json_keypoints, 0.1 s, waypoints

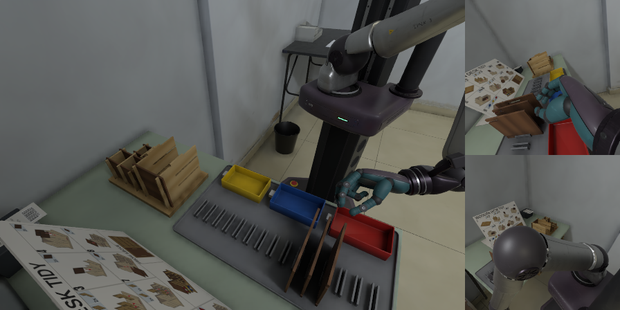R 384 262 122, 91 -2 -42, 5 -99 14, 14, tips 15 32 125, 23 61 125, 6 61 125, -10 40 66, -21 39 59. Base. Camera 767 361 558, -44 -61 -66, -79 61 -5
{"arm": {"points": [275.2, 264.3, 172.4, 383.3, 279.0, 119.5, 384.9, 245.5, 124.3], "thumb": [15.3, 32.2, 124.8], "index": [23.5, 61.2, 125.3], "middle": [6.3, 61.0, 125.3], "ring": [-9.8, 40.1, 66.0], "little": [-21.2, 39.1, 59.4]}, "base": [0.0, 0.0, 0.000]}

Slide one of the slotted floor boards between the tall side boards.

{"arm": {"points": [276.8, 275.8, 133.1, 385.4, 289.7, 81.1, 386.8, 257.0, 85.9], "thumb": [15.4, 32.2, 124.8], "index": [23.6, 61.0, 125.9], "ring": [-9.8, 40.2, 65.7], "little": [-21.0, 39.3, 59.4]}, "base": [0.2, 0.6, 0.000]}
